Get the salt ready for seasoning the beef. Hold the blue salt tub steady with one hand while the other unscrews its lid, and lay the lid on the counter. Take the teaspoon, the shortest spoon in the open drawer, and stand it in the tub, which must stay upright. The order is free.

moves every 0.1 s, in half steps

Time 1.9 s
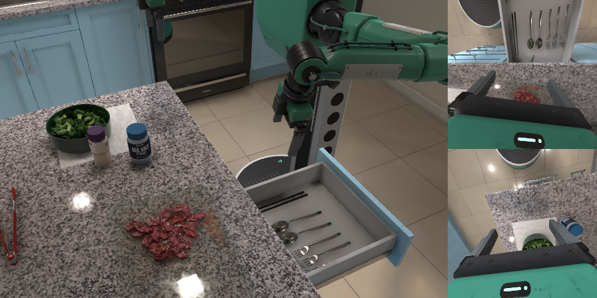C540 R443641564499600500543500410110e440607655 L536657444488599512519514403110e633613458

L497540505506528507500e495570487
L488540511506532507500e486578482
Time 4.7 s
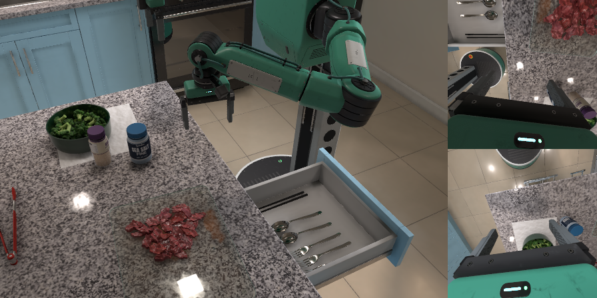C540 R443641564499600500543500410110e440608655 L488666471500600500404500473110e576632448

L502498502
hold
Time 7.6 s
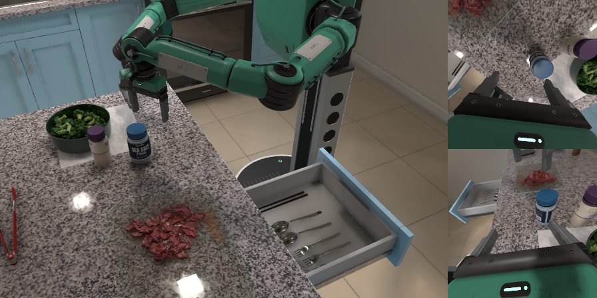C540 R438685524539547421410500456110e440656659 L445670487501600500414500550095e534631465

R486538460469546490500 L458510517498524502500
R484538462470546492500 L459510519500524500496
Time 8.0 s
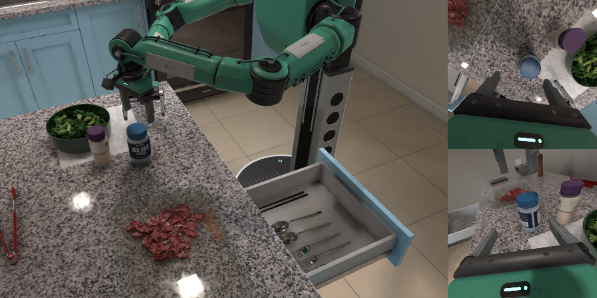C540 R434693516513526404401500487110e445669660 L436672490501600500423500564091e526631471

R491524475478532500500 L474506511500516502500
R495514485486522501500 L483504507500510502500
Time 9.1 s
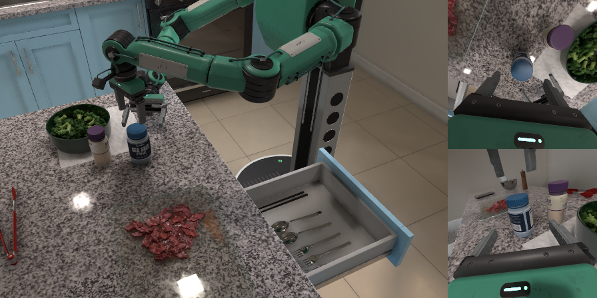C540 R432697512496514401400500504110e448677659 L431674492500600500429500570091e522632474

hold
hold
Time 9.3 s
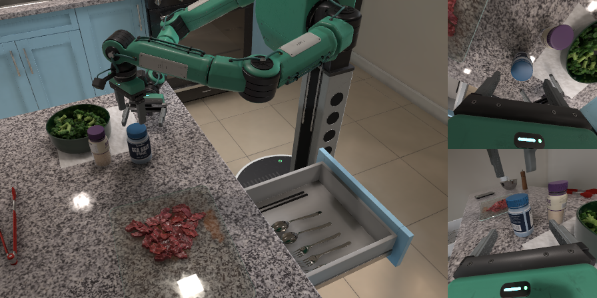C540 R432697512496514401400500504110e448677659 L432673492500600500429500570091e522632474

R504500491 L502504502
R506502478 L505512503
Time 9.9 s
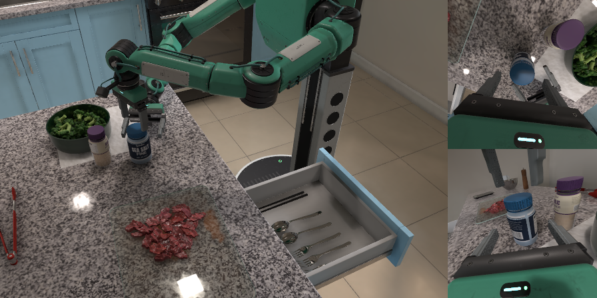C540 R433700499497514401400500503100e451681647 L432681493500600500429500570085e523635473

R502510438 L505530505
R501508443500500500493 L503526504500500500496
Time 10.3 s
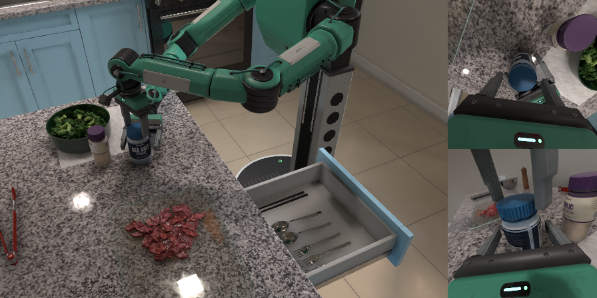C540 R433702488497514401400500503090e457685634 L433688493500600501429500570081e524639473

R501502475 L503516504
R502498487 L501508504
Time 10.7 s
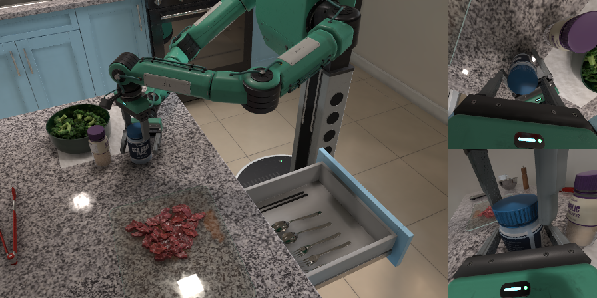C540 R433702485497514401400500503090e460686629 L433690493500600501429500570081e524639473

R500496502
hold
R502496502500500500493 L502498502498500500493
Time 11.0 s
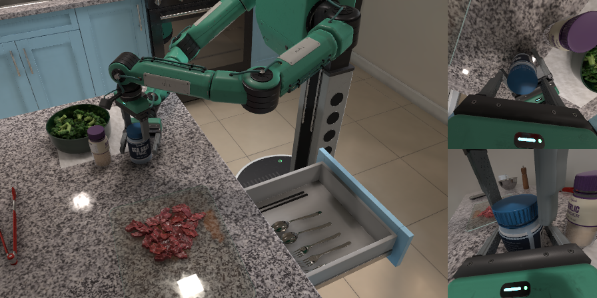C540 R433702485497514401400500503090e460686629 L433690493500600501429500570081e524639473

hold
R501496504500500500493 L502498502500500500493
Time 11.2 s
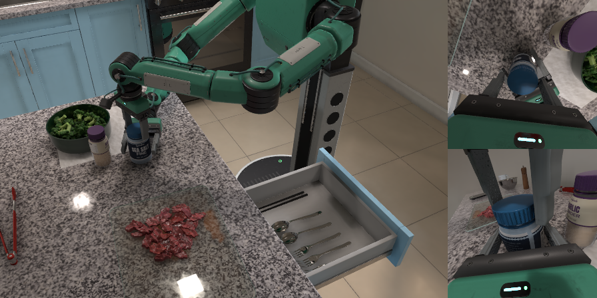C540 R433702484497514401400500503083e460686629 L433690493500600500429500570074e524639473

hold
R503496504500502500493 L501498504500500500493
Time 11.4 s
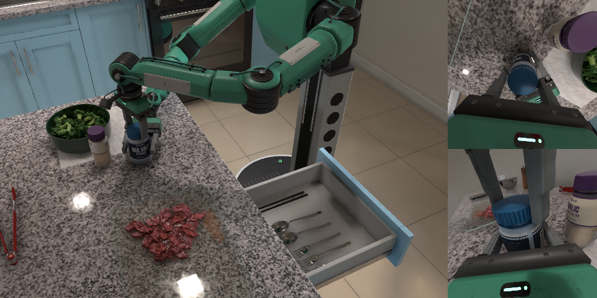C540 R433702485497514401400500503076e460686629 L433690493500600500429500570067e524639473

L501498504
R503496504498500500493 L501498504500500500493
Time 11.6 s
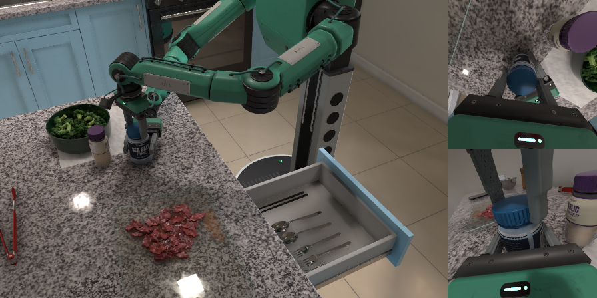C540 R433702485496514401400500504070e459685629 L433690493500600500429500570060e524639473

hold
R502498502500500500493
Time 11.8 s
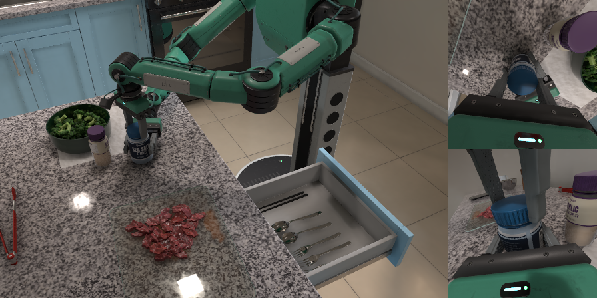C540 R433702485496514401400500504067e460687629 L433690493500600500428500570058e524639473

R502498502
R502498502500500500493 L502498502500502500493
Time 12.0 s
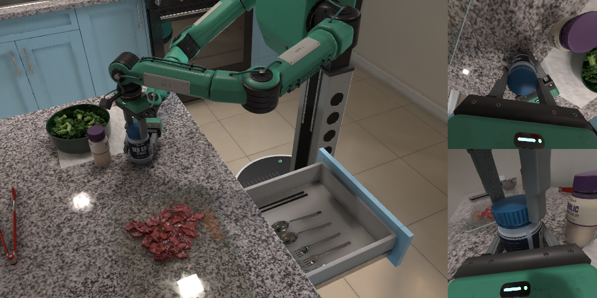C540 R433702485496514401400500504066e460686629 L433690493500600500429500570058e524639473

hold
hold
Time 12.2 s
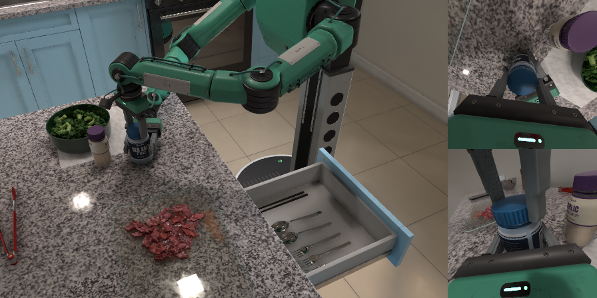C540 R433702485496514401400500505066e460686629 L433690493500600500429500570058e524639473

L500498502500456500500
L500498502500412500500
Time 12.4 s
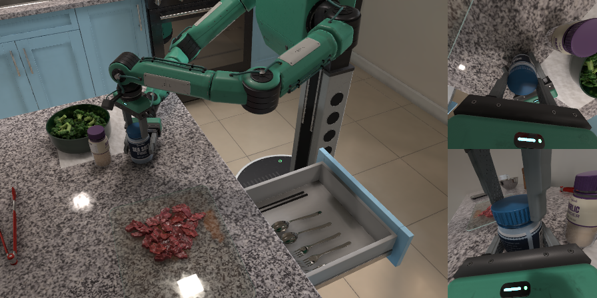C540 R433702485499514401400500501066e460687629 L433690493500600500418500557058e524640473

L500496502498386500500e497502505
L502496502498382500500
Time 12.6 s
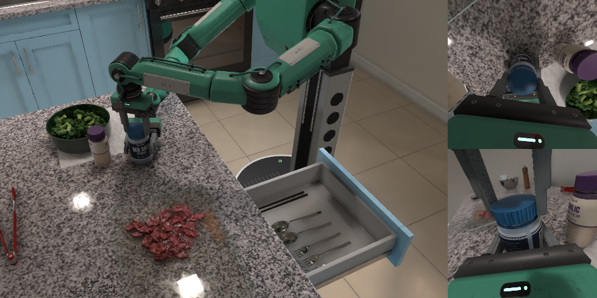C540 R433702485497514401400500503066e460687629 L433690493500600500402500519058e524640473

L502496502498384500500
L500496502500388502500
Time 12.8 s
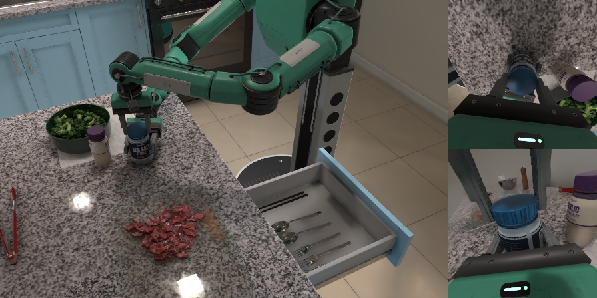C540 R433702485496514401400500504066e459686629 L433690493500600500402500479058e524641473

R503496504500500500500 L501496504500388502500e497504505
R503496504 L501496504500390502500
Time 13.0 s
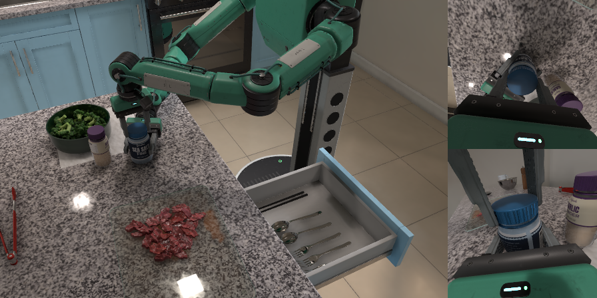C540 R433702485496514401400500504066e459686629 L433690493500600500418500443058e524641474

L503496504500390500500
R502498502 L503498504500390500500
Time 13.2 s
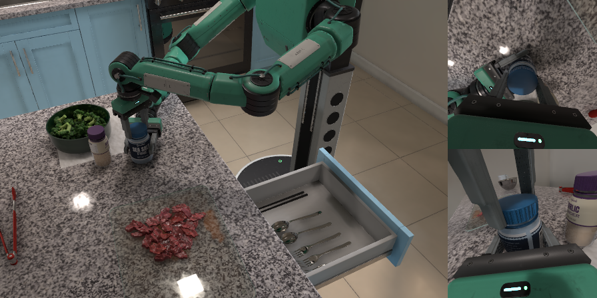C540 R433702485496514401400500504066e460686629 L433690493500600500446500416058e524642474

L500496502500390502500e495506505
L501496504500390502500
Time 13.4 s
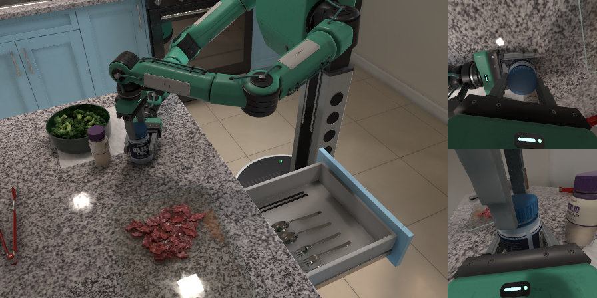C540 R433702485496514401400500504066e460686629 L433689493500600500483500401058e523643474

L501496504500390502500
L501496504500388502500
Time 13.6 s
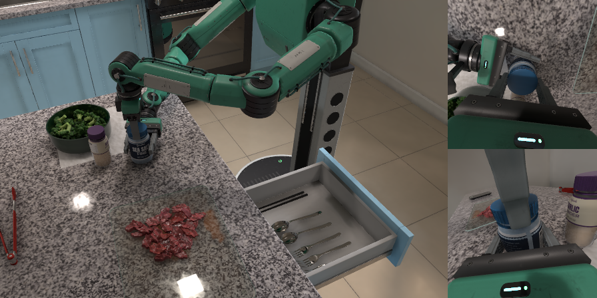C540 R433702485496514401400500504066e460686629 L433689493501600500522499403058e523643474

L501496504500390502500e495506505
L501496504500390502500
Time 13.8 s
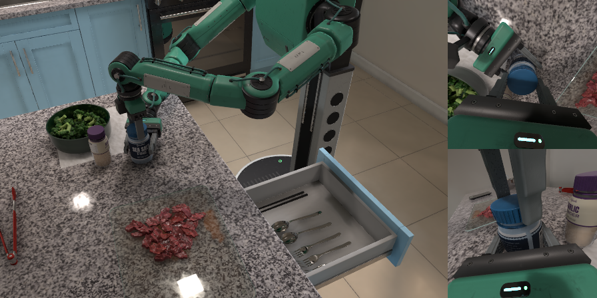C540 R433702485496514401400500504066e460687629 L433689493501600500558499419058e523644474

L501496504500390502500
L501496504500390502500
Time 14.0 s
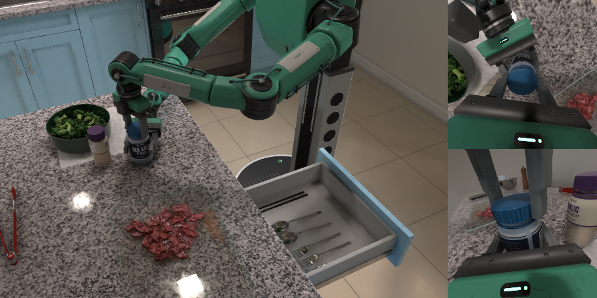C540 R433702485496514401400500504066e460687629 L433689493501600500585499447058e523645475

L501496504498390502500e499506504
L501496504498388502500
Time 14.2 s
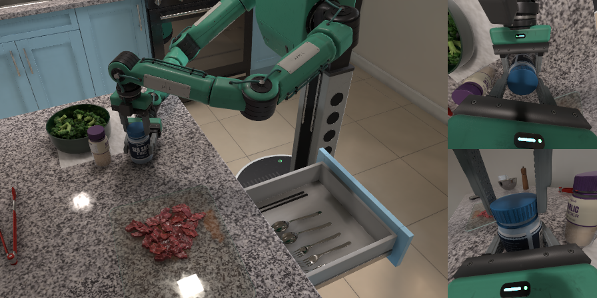C540 R433702485496514401400500504066e460687629 L433689493501600500599499484058e523646475

L501496504498388502500
L501496504498390502500
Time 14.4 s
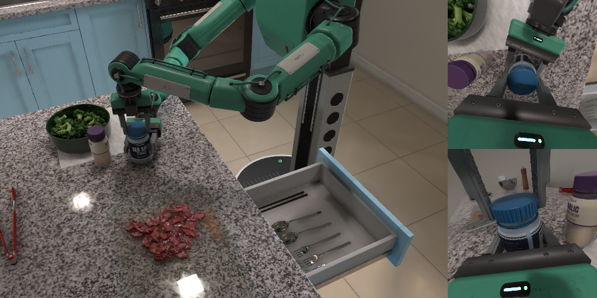C540 R433702485496514401400500504066e460687629 L433689493501600500597499524058e523647475

L501496504498390502500e495510507
L501496504498394502500
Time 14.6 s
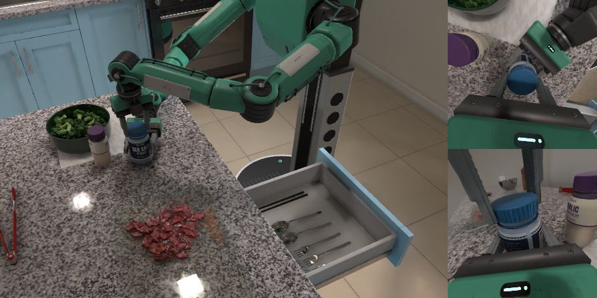C540 R433702485496514401400500504066e460687629 L433689493501600500581499559058e523648476

L501496504500416502500
L501498504500440502500
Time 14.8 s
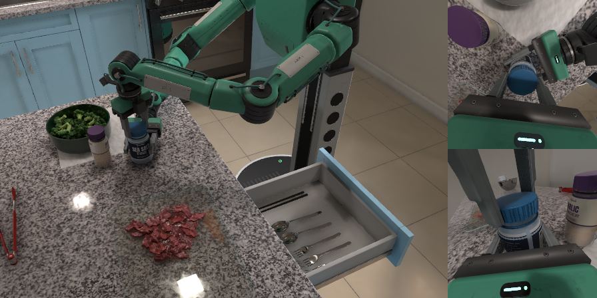C540 R433702485496514401400500504066e460687629 L433689493500600500561499579058e523649476

L500498502498452502500
L501498504498456500500
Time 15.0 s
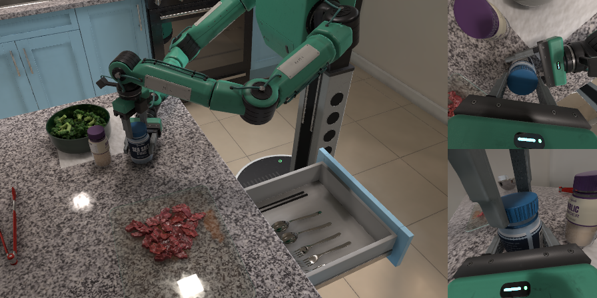C540 R433702485496514401400500504066e460687629 L433689493500600500547500588058e523650476

L501494504500460500500e486536523
L501488504500474500500
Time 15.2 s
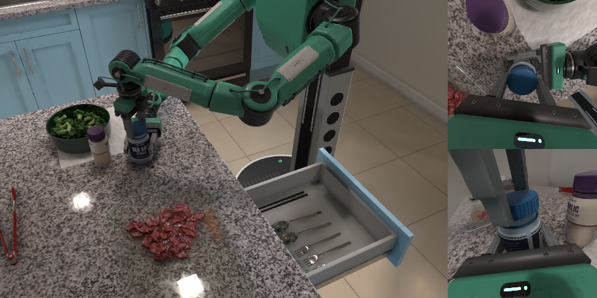C540 R433702485496514401400500504066e460687629 L433688493500600500535500594058e522653477

L502486502
L502486502
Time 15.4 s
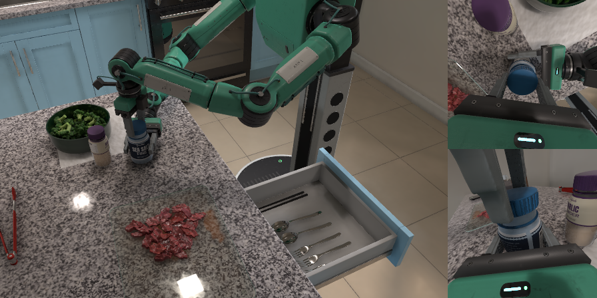C540 R433702485496514401400500504066e460686629 L433687493500600500533500594058e522654478

L502492502
hold
hold
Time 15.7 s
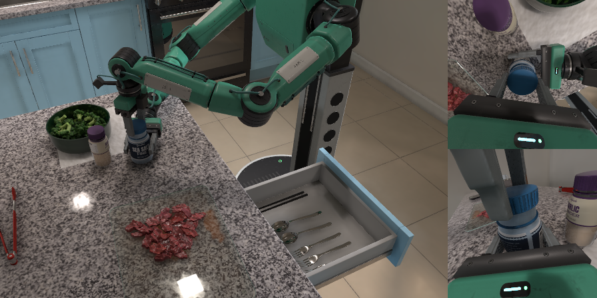C540 R433702485496514401400500504066e460686629 L433687493500600500533500594058e522654478

L500492502500510500500
L502484502500520500500
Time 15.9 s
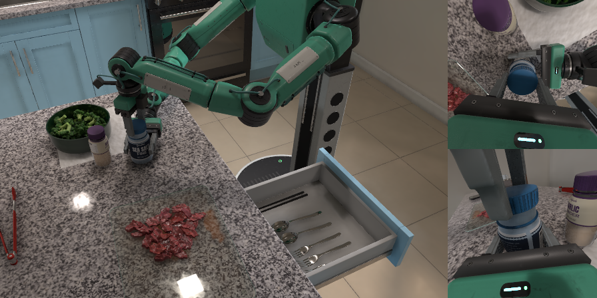C540 R433702485496514401400500504066e460686629 L433686493500600500536500593058e522654478

L508474498500534500500
R503496504500500500534 L517470494500546500500
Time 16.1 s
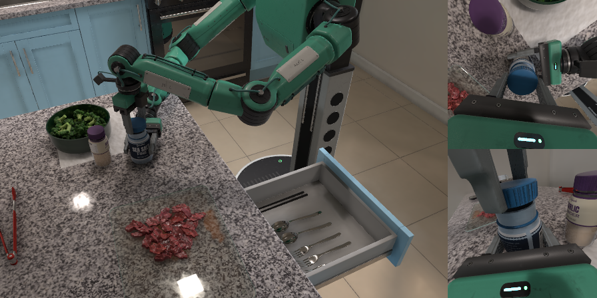C540 R433702485496514401400500504066e460686629 L433684493500600500546500589058e522653478

L536472487500554500500
L557482478500558500500e543490459
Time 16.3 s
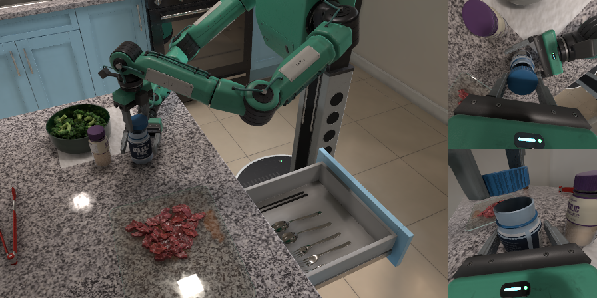C540 R433703485496514401400500504099e459686629 L436681491500600500562500578058e524651475

R502494508 L572498471502560500500e562484445
R504492518 L575512468502560500500e570480443
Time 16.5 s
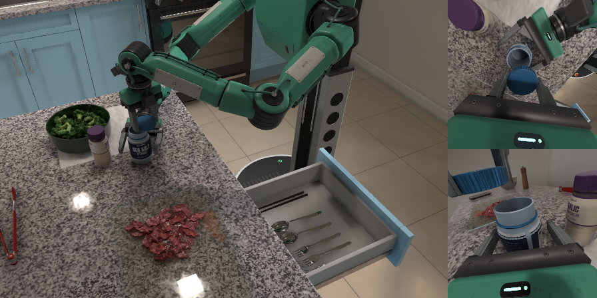C540 R433702485496514401400500504100e459686630 L443681488500600500578501563058e531650469

R502488538 L570534472502560498500e564492454
R502482561 L559554478500560498500e558506466
